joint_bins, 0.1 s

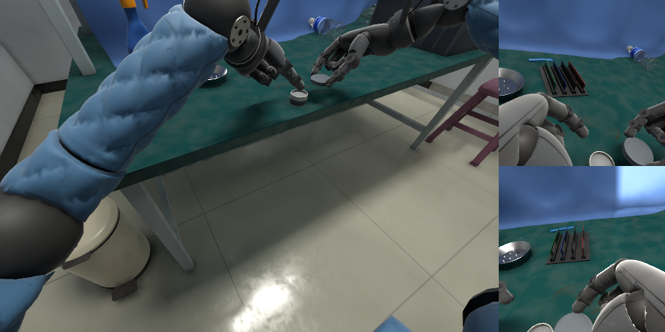R joints 7 92 39 104 107 -58 46, 640 -417 56, 12 66 -74, 96 -27 -9, 27, tips 17 14 123, 26 71 125, 6 44 70, -13 41 62. L joints 109 -20 -56 70 44 -71 91, 636 -304 74, -16 -74 -66, -99 12 11, 41, tips 17 -7 124, 27 -85 125, 6 -44 75, -13 -40 67. Torso joints 8. Camera 313 -41 244, 60 -33 -73, -48 -88 0

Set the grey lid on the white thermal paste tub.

128 128 128 128 128 127 128 31 128 128 128 128 128 128 128 128 128 128 128 128 132 125 123 120 134 134 127 107 128 128 128 128 128 128 128 128 128 128 128 128 128
